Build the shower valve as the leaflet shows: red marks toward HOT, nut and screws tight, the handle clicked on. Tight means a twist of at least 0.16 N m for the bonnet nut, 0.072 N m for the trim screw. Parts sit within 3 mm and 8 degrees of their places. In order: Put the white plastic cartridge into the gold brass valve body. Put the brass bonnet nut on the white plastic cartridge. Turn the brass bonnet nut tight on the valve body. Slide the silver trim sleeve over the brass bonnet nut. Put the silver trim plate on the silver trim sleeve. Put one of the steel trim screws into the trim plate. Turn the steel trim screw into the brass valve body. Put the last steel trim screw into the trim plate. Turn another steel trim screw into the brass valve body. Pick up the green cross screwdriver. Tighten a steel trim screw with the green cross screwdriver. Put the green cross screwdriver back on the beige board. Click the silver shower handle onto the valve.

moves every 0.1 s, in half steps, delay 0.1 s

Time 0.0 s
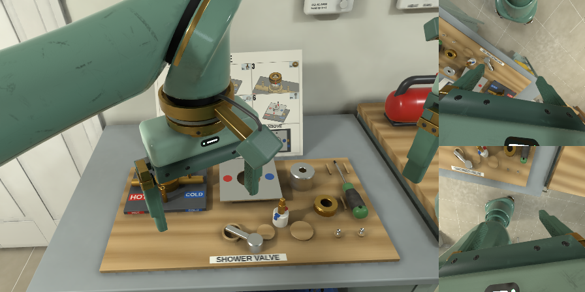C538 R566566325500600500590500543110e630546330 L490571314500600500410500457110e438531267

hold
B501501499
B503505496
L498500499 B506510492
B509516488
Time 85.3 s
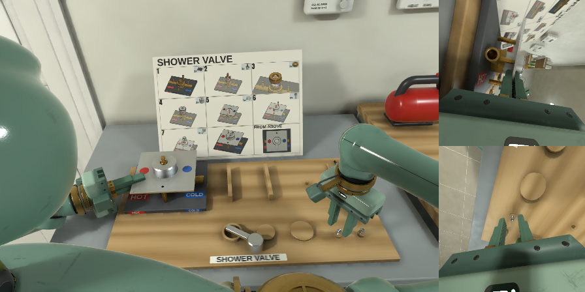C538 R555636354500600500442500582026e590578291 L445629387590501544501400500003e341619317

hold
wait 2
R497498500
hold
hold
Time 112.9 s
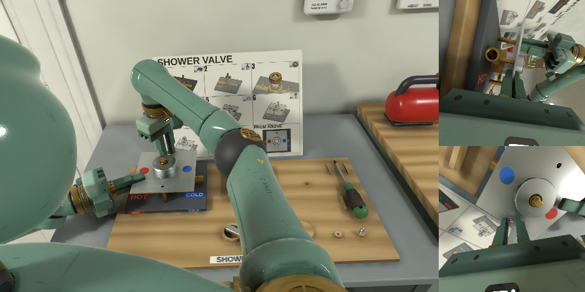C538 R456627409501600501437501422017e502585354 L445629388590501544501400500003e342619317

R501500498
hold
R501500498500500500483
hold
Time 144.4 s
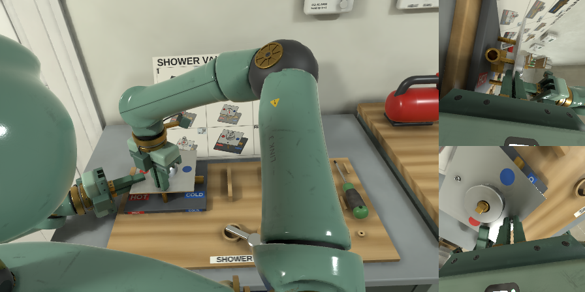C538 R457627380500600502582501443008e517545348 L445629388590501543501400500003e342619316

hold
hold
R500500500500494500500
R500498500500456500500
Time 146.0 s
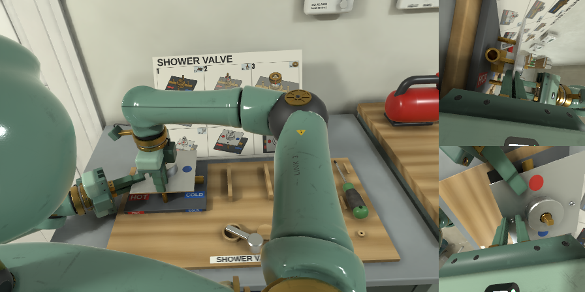C538 R457627379500600501496499600017e525567354 L445629388590501543501400500003e342620316

R500500500498392499500
R500500500498390499500
R498500499500388500500
R500498497501388498500
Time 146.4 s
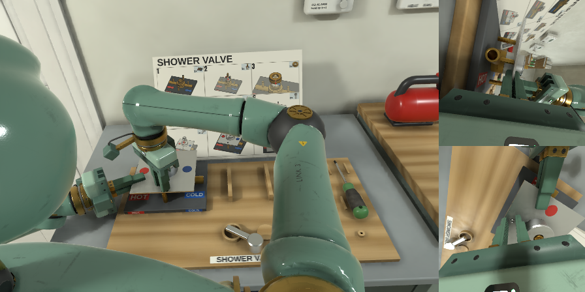C538 R457627379500600501426499567017e526574354 L445629388590501544501400500003e342619316

R501500498501392498500
R500500497501390498500
R501500498500390500500
R500498500498388499500
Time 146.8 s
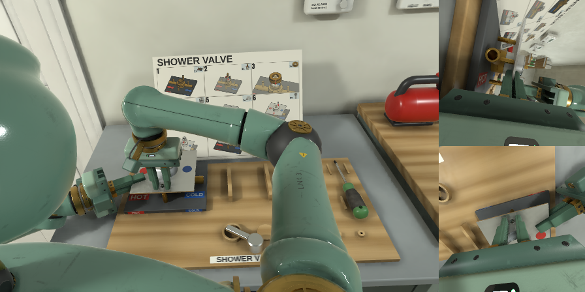C538 R457627379500600501400500504017e525581354 L445629388590501544501400500003e342620316

R500498500500390497500
R500500497501390498500e488540496
R500500497501390498500
R500500500498390499500
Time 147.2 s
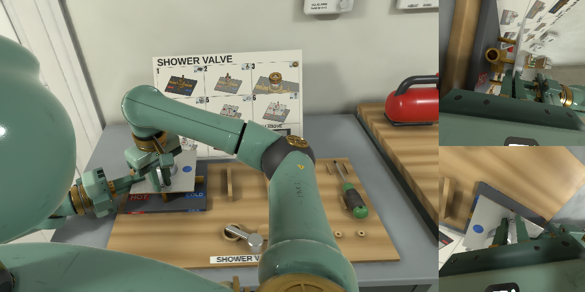C538 R457627379500600501435501424017e524589353 L445629388590501544501400500003e342619316

R500498500498398499500
R500498497500436500500
R500498497501474498500
hold
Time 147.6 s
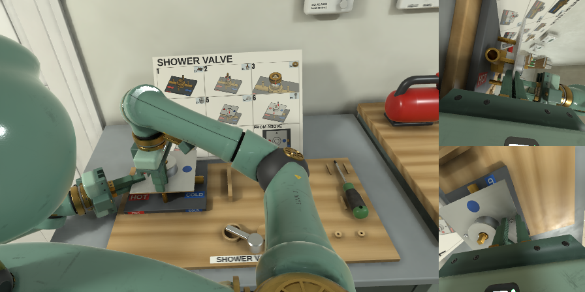C538 R457627379500600501488501401017e521595353 L445629388590501544501400500003e342619316

R500500500500500500500
hold
R501500498500500500483
hold
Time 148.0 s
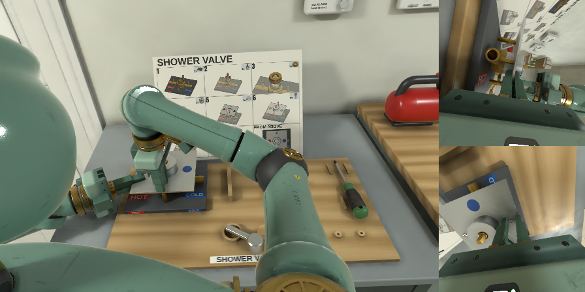C538 R457627379500600501489501401014e521595353 L445629388590501544501400500003e342619316

hold
hold
R500498497500508500500
R500498497500546500500
R501498496500586503500
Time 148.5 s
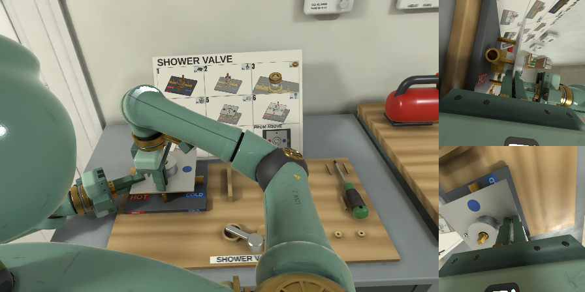C538 R457627379500600501487501401008e521595353 L445629388590501544501400500003e342619316

R501498496500606503500
R501498496500608500500
R501498496500610500500
R501498496499614502500
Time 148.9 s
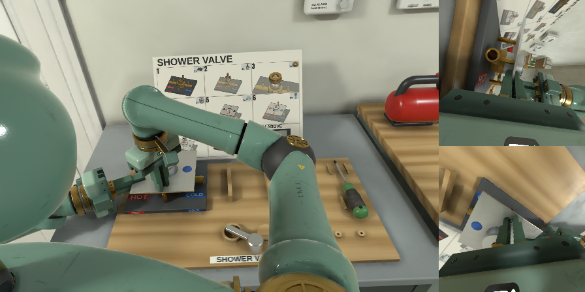C538 R457627379500600502428501431008e524588354 L445629388590501544501400500003e342620316

R501498496499612502500e506468502
R501498496499612502500
R501498496500612500500
R501498496500610500500
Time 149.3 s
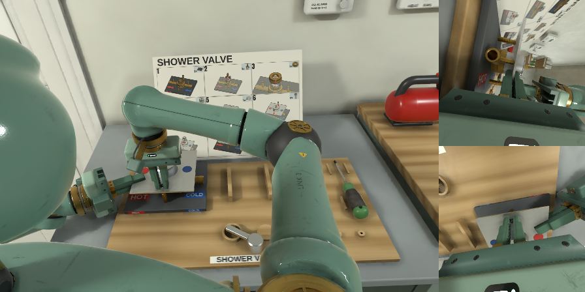C538 R457627379500600502400500495008e525581354 L445629388590501543501400500003e342619316

R501498496499610502500
R501498496499612502500
R501498496499612502500
R501498496500612500500
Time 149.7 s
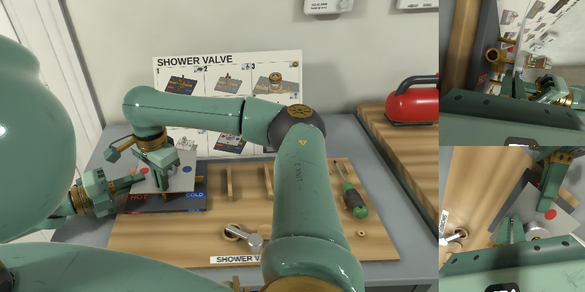C538 R457627379499600501433499575008e526573354 L445629388590501543501400500003e342619316

R501498496500612500500
R501498496500612500500
R501498496502612501500
R501498496502612501500
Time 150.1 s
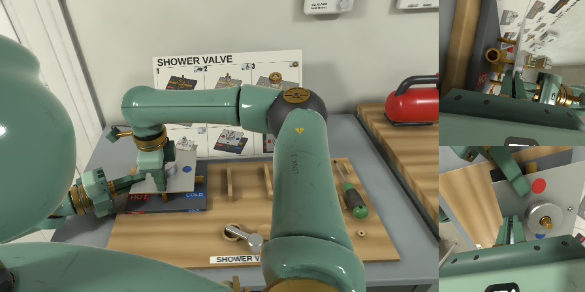C538 R457627379500600501508499600008e525565353 L445629388590501544501400500003e342619316

R501498496499612502500
R501498496499612502500
R501498496499610502500
R501498496500610500500
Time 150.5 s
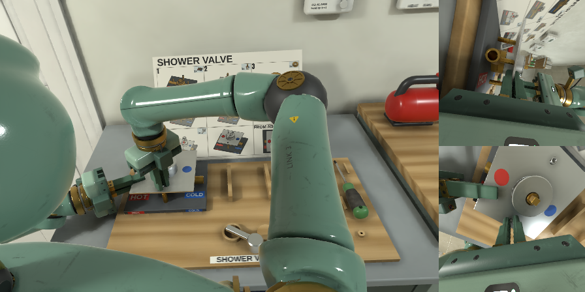C538 R457627380500600501577499563008e523557352 L445629388590501544501400500003e342619316

R502498494500612500500
R502498494502612501500
R502498494502612501500
R501498496500604500500
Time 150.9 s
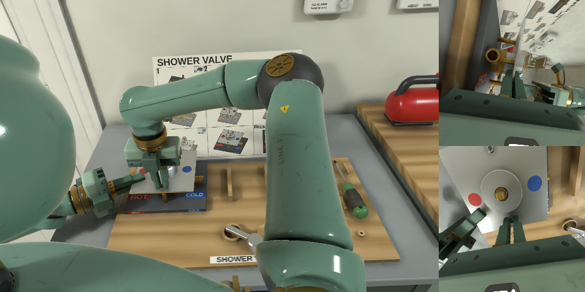C538 R457627380500600502599500488008e520549350 L445629388590501544501400500003e342620316

R501498496499566502500
R501498496500526500500
hold
hold
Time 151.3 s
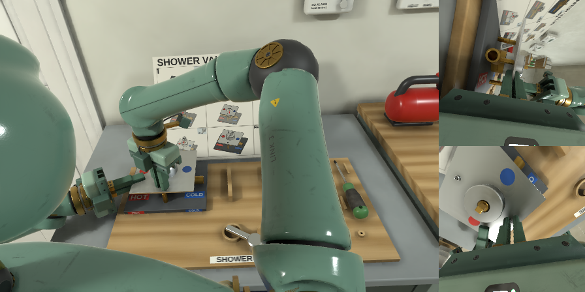C538 R457627380500600502582501443008e517544348 L445629388590500544500400500003e342620316

R504498495500500500514
R504498495500500500509
R502498497
hold
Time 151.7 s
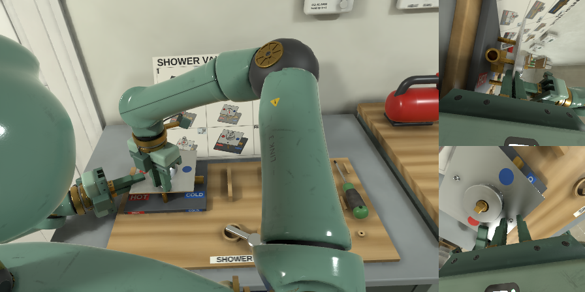C538 R457627379500600502582501443017e517544348 L445629388590501544501400500003e342619316

R498498499500494500500
R500498497498456499500
R501500498498414499500
R501500498500392500500 L501498498
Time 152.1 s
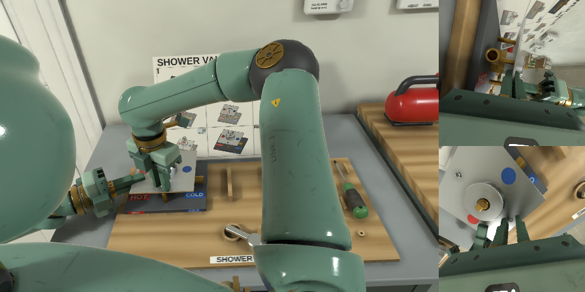C538 R457627379500600502584501446017e518545349 L445629388590501544501400500003e342619316

R501500498500392500500
R501498498498390499500
R500498500498390499500
R498500499500390500500
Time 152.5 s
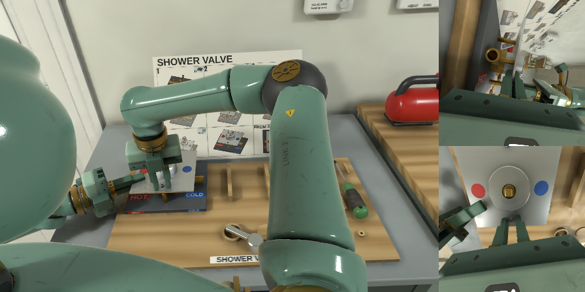C538 R457627379500600501596500529017e522554351 L445629388590501544501400500003e342619316

R500500497501390498500
R501498498501390498500
R500498500501392498500
R500500500498390499500
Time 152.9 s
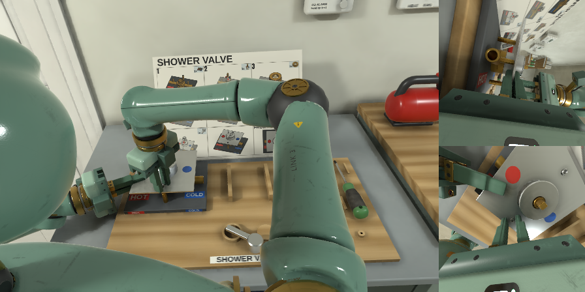C538 R457627379500600501545499589017e525562353 L445629388590501544501400500003e342619316

R500500497498388499500
R500500497501390498500
R501500498501390498500
R500498500498392499500
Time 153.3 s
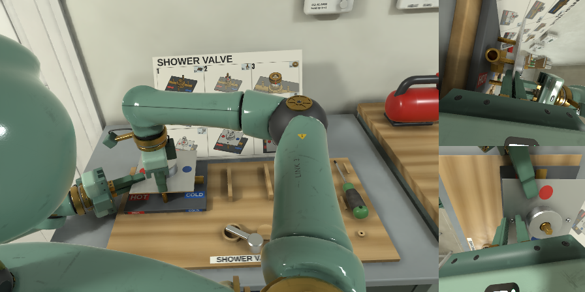C538 R457627379500600501467499594017e526570354 L445629388590501544501400500003e342619316

R500498500498390499500
R500500497501390498500
R500500497501390498500
R500500497500390500500
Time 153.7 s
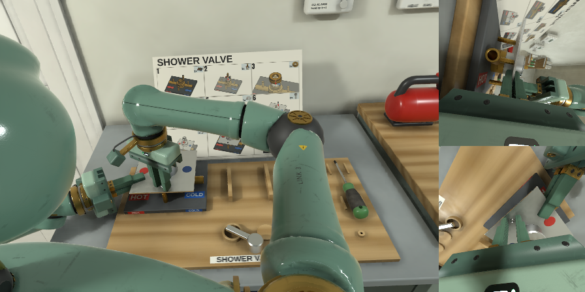C538 R457627379500600501414499551017e525578354 L445629388590501544501400500003e342619316

R500498500500390500500
R500498500501390498500
R498500499500390497500e490540497
R500500497498390499500
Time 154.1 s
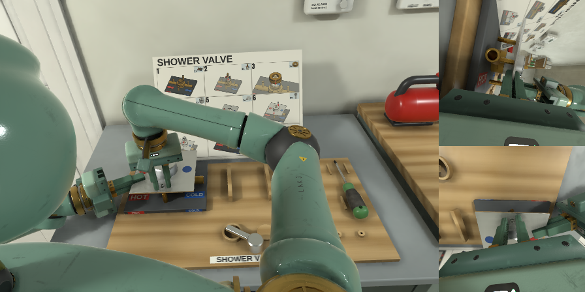C538 R457627379499600501403500474017e525585354 L445629388590501544501400500003e342619316

R500500497498390499500
R501498498501388498500
R501500498501398498500
R498500499500434500500
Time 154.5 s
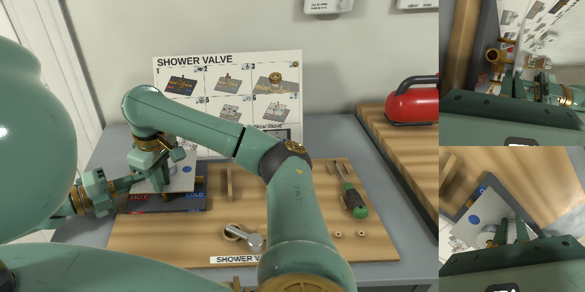C538 R457627379500600501452501412017e522592353 L445629388590501544501400500003e342620317

hold
R501498498
hold
R501498498500500500483
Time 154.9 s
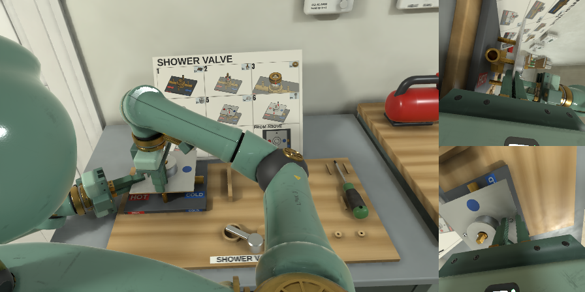C538 R457627379500600501489501401017e521595353 L445629388590501544501400500003e342620317

hold
hold
hold
R500500497500524500500
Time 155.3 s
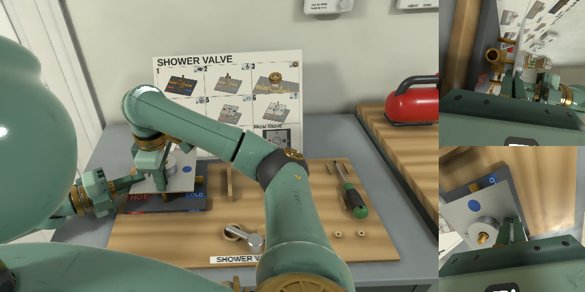C538 R457627379500600501489501401008e521595353 L445629388590501544501400500003e342620316

R500500497500568500500
R500500497500600500500
R500500497500608503500
R500500497500610503500
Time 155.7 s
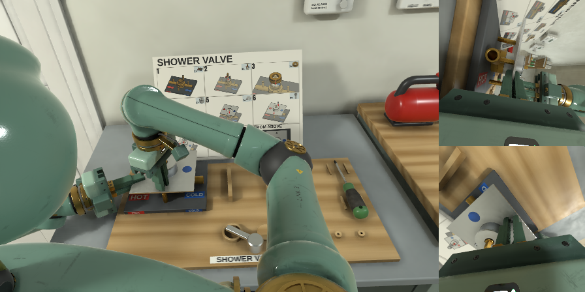C538 R457627379500600501450501413008e523590353 L445629388590501544501400500003e342620317

R500500497499610502500
R500500497500610500500e503466502
R500500497500608500500
R500500497500610500500
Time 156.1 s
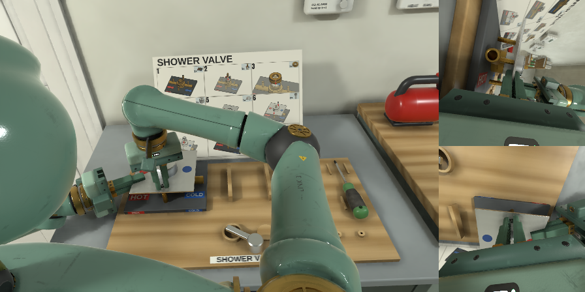C538 R457627379500600501403500475008e525583354 L445629388590501544501400500003e342619316

R501500498500610503500
R501500498500610503500
R502500497500610500500
R502500497500610500500
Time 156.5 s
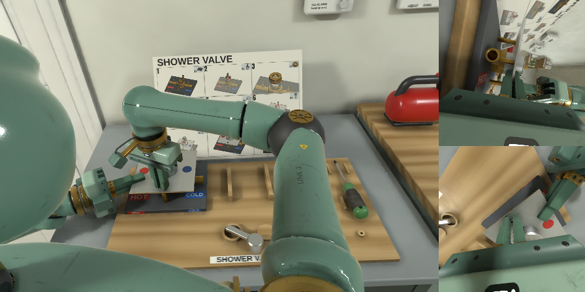C538 R457627379499600502410499544008e526575354 L445629388590501544501400500003e342619316

R502498497500608500500
R502498497499608502500
R502498497499610502500
R502498497500610500500
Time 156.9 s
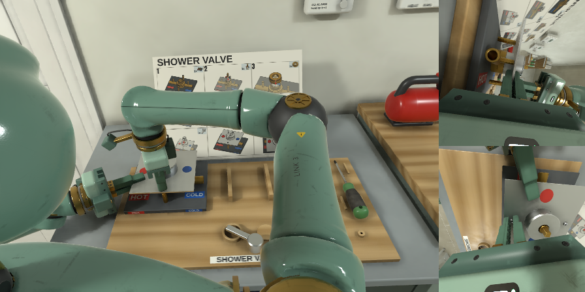C538 R457627379500600502469498595008e525567354 L445629388590501544501400500003e342619316

R502498497500610500500
R504498495500608500500
R504498495500610500500
R502498494500608500500
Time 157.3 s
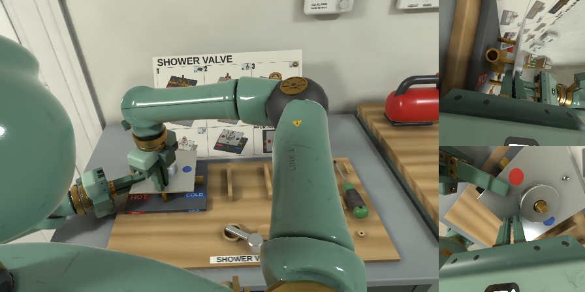C538 R457627380499600502556499583008e524560353 L445629388590501544501400500003e342619316

R502498494499610502500
R502498494499610502500
R502498494497610500500
R502498494498608499500
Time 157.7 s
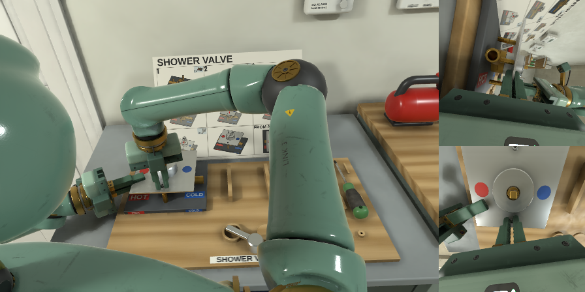C538 R457627380499600502598501518008e521552351 L445629388590501544501400500003e342619316

R502498494500610500500
R502498494500586500500
R502498494500544500500
hold
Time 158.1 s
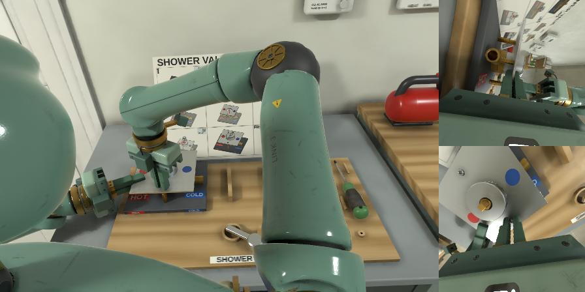C538 R457627380500600502585501447008e517545348 L445629388590501544501400500003e342619316

hold
R502498494498498499514
R502498494498498499509
hold
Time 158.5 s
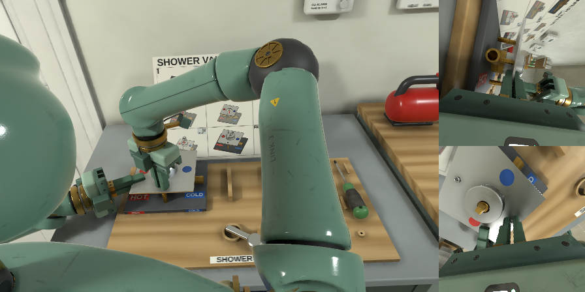C538 R457627380500600502581502442008e517544348 L445629388590501544501400500003e342620316

hold
R498498499500492500500
R498498499500454500500
R501498498500414500500
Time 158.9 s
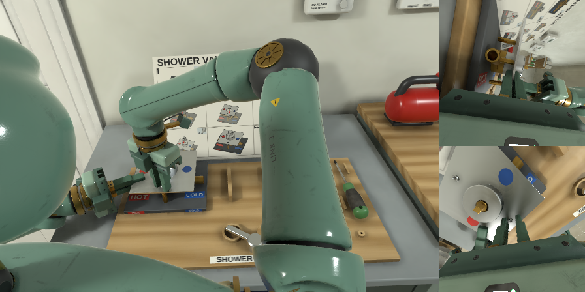C538 R457627379500600501582501443017e517544348 L445629388590501544501400500003e342619316

R501500498498394499500
R500500500498390499500
R500500500500390500500
R501498498500390500500
